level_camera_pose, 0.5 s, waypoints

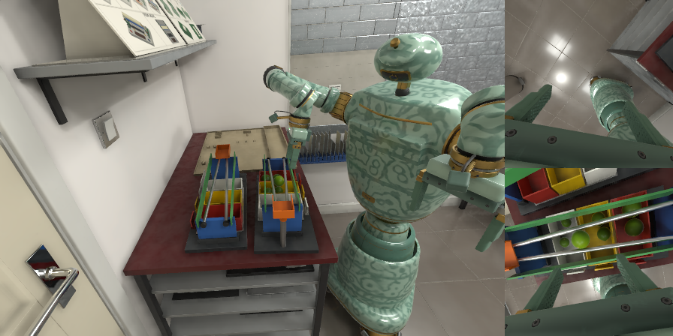R 109 397 730, -19 98 -9, 2 10 100, 83. L 352 342 343, -1 100 0, -43 0 90, 110. Base. Camera 592, -3 50 87, 100 6 0
R527599433481598491502510600083 L588586336499600500457500590110 B500500500

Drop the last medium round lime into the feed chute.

R528599433481598492502509600083 L588586336500600500457500590110 B500501499
